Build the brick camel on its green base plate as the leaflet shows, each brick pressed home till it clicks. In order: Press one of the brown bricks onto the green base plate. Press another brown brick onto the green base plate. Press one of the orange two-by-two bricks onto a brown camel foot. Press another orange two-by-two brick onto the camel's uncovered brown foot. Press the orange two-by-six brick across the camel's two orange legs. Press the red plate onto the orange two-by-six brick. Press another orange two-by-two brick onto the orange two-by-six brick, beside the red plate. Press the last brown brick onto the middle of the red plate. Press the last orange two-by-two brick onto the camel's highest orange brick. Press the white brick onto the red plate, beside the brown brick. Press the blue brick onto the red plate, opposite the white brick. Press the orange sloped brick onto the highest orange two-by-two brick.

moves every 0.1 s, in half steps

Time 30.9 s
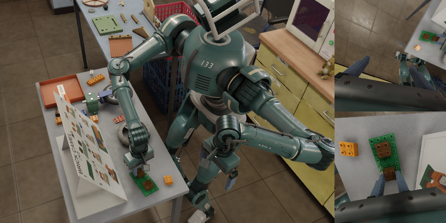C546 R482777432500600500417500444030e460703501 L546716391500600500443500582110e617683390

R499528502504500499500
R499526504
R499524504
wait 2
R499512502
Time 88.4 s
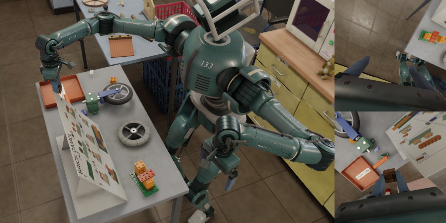C546 R396725498500600500499500400030e439683559 L546716391500600500443500582110e617684390

R562426448500530500500
R572442445500536500500
R582464438498538499500
R588480433498536499500
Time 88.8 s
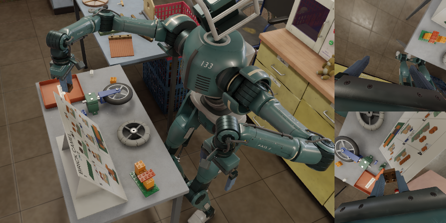C546 R412714486499600500474500403030e439678554 L546716391500600500443500582110e617684390

R587494429499530497500
R586500424501526498500e505490451
R583506423500520500500e507492445
R581510421498518499500e509494438
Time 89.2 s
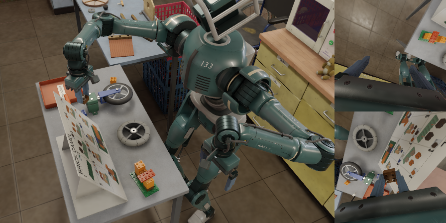C546 R430714470500600500458500409030e440676544 L546716391500600500443500582110e617684390

R579514420498514499500
R577518419500514500500
R579524420500514500500
R579530422498514499500
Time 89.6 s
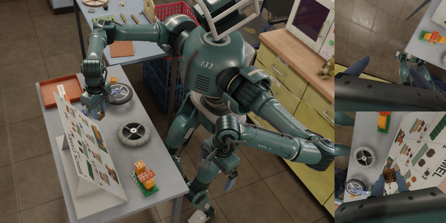C546 R445718455500600501449501414030e443676528 L546716391500600500443500582110e617684390

R580538426498514499500
R576544430500516500500
R577552434500518500500
R577560440498520499500
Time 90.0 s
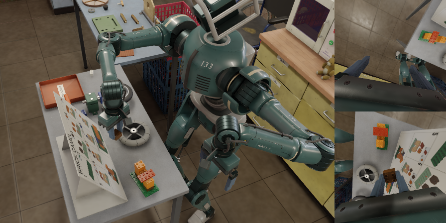C546 R463729438500600501438501422030e450680513 L546716391500600500443500582110e617684390

R576566444498520499500
R573568447498522499500
R571572453500524500500
R570576457500524500500
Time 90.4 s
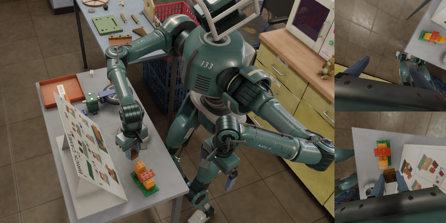C546 R479744427500600501425501433030e458687501 L546716391500600500443500582110e617684390

R566578462498522499500
R556572467498520499500
R541556477498516499500
R523536488
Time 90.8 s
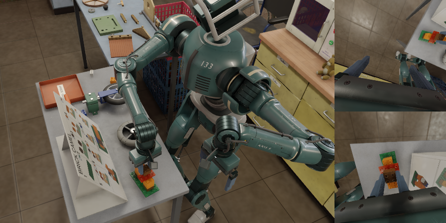C546 R489758421500600500417500444030e467695493 L546716391500600500443500582110e617684390

R508518496500504500500
hold
R500500500500500500500
hold
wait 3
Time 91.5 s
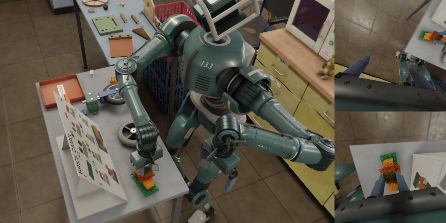C546 R490759421500600500417500445030e468696492 L546716391500600500443500582110e617684390

R500502500
R500504500
R500508500
R500508500
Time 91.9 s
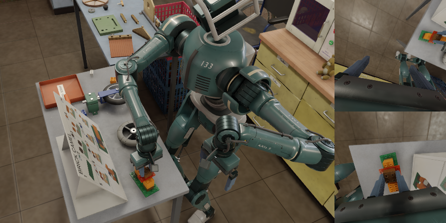C546 R490760421500600500417500445030e468697492 L546716391500600500443500582110e617684390

R500508500
R500506500
R500510500
R500514500
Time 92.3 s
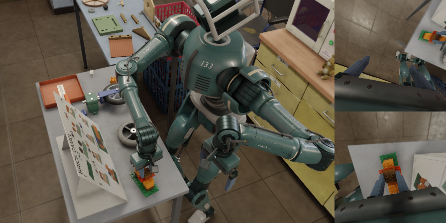C546 R490761421500600500417500444030e468697492 L546716391500600500443500582110e617684390

R499520502502500501500
R499526502504500501500
R499524504
R499522504
hold
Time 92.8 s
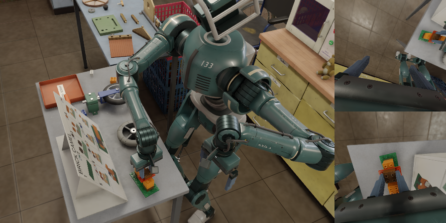C546 R490762421500600500417500444030e469698492 L546716391500600500443500582110e617684390

hold
R499512502502500501500
R500504500500500500513
R500502500
hold
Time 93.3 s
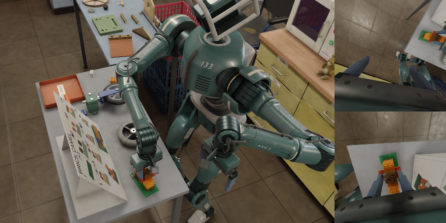C546 R490762420500600500417500444043e468698492 L546716391500600500443500582110e617684390

hold
hold
hold
R499484504
R496468511
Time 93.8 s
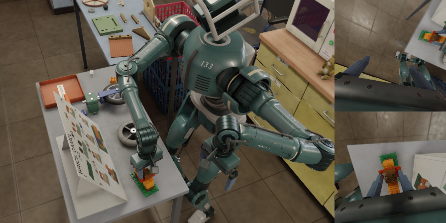C546 R490761421500600500417500444043e468697492 L546716391500600500443500582110e617684390

R486460538500504500500
R477464566500508500503
R470468591500510500500
R468474603500510500500
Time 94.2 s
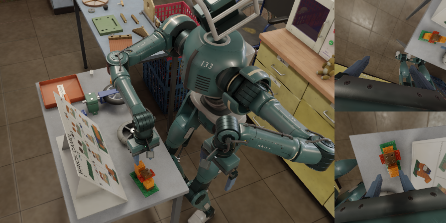C546 R486754430500600500415500448046e457693502 L546716391500600500443500582110e617684390

R466480609500512500500
R466486609501512498505
R465488611503510499500
R464490610503510499500
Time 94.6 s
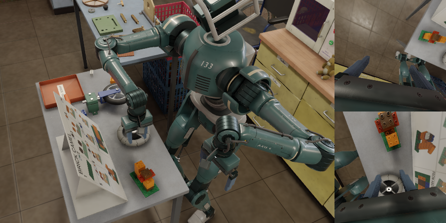C546 R479750456500600500411500455051e444690523 L546716391500600500443500582110e617684390

R466492609502512501500
R466494609502512501500
R465496613502512501500e481492620
R463498612501512498500e493492623
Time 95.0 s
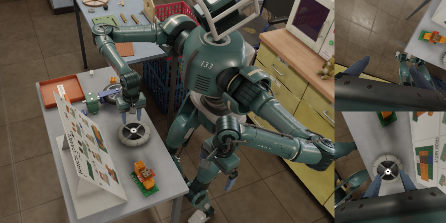C546 R471748479499600500407499463051e439689547 L546716391500600500443500582110e617683390

R464498610501512498500
R465500611502510501500
R465502611502510501500
R465502611502512501500
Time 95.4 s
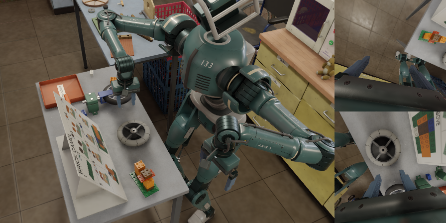C546 R464748503500600499404500471051e442688575 L546716391500600500443500582110e618683390

R466504609502512501500
R464506608502510501500
R464512608503510499500
R464516608502512501500
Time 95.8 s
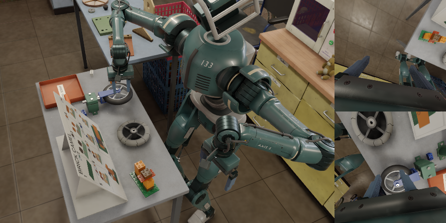C546 R456750526500600500402500478051e455689601 L546716391500600500443500582110e617683390

R467520607502512501500
R467526607500510500500e593504579
R465534604500510500500e592504566
R468540603502512501500e585504551 Le499504497
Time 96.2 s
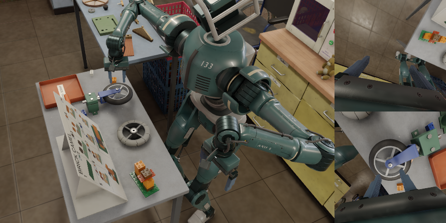C546 R450754546500600499401500485051e475690619 L546716391500600500443500582110e617684390

R467544601502510501500e572498539
R468548597502510501500e558494529
R471550592502510501500e543496522
R475550580500508500500e533498515
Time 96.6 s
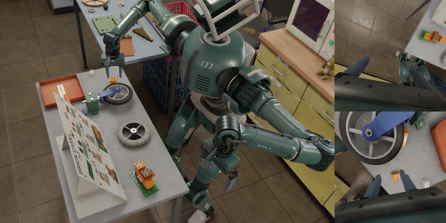C546 R443765569500600500400500494051e488689625 L546716391500600500443500582110e617684390

R482540557500506500500
R490528532
R495514515
hold
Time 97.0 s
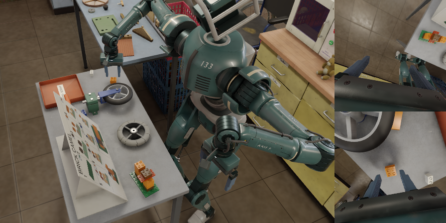C546 R440772578500600500400500497051e491689626 L546716391500600500443500582110e617684390

hold
hold
R498516499
R496534501
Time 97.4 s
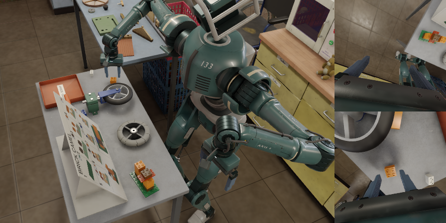C546 R440774578500600500400500497051e490689626 L546716391500600500443500582110e617684390

R495540503
R499534502
R500520500
hold
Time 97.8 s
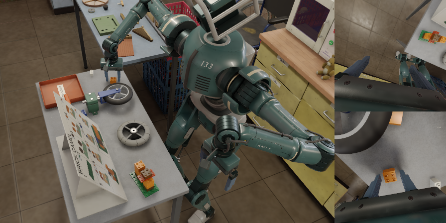C546 R440780578500600500400500497051e486689624 L546716391500600500443500582110e617684390

hold
R500498500500500500469
hold
R500500500
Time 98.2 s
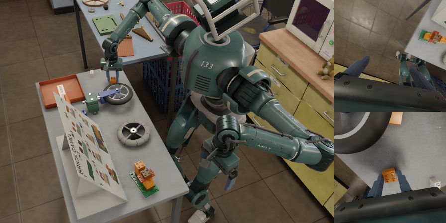C546 R440780578500600500400500497032e486689624 L546716391500600500443500582110e617684390

hold
hold
hold
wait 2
R501484496
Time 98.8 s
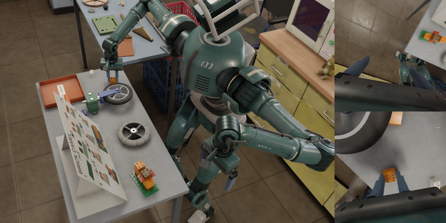C546 R440780578500600500400500497030e486689624 L546716391500600500443500582110e617684390

R503466490500496500500
R505444472500490500500
R507428452500484500500e501504503
R510424434500482500500e487510494
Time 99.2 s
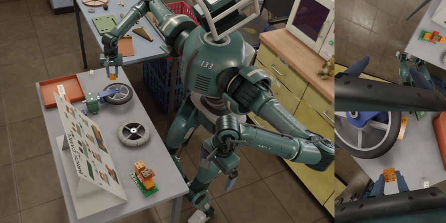C546 R441767571500600500401500489030e488689625 L546716391500600500443500582110e617684390

R515428425500482500500
R520436414500484500500
R522446408500488500500
R526458403498492499500
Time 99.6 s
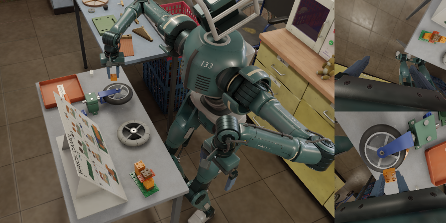C546 R445754552499600501402499478030e479690621 L546716391500600500443500582110e617684390

R527470400
R530478398498498499500
R532482397
R535486396500496500500
